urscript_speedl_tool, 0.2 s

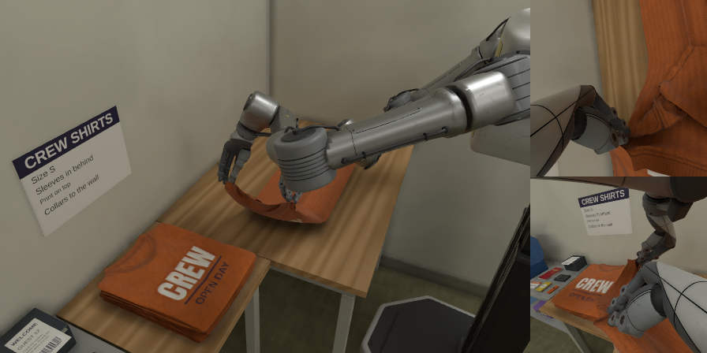R 66 650 849, -26 73 -64, -94 -4 33, 0, tips 16 38 134, 25 50 134, 7 52 135, -12 51 131. L -103 650 931, -32 77 -56, 34 -45 -82, 0, tips 18 -45 134, 27 -55 136, 5 -53 135, -11 -51 132. Base. Camera 854, 0 56 83, 100 0 0

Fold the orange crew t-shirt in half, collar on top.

speedl(in_tool([0.127, 0.014, -0.032, -0.04, 0.35, -0.02]), a=5) # right
rq_move(254) # right
set_thumb([0.000, 0.000, 0.000]) # right
set_index([0.000, 0.000, 0.000]) # right
set_middle([0.000, 0.000, 0.000]) # right
set_ring([0.000, 0.000, 0.000]) # right
speedl(in_tool([-0.092, 0.084, -0.038, -0.26, -0.24, 0.02]), a=5) # left
rq_move(255) # left
set_thumb([0.000, 0.000, 0.000]) # left
set_index([0.000, 0.000, 0.000]) # left
set_middle([0.000, 0.000, 0.000]) # left
set_ring([0.000, 0.000, 0.000]) # left
set_base([0.000, 0.000, 0.00])
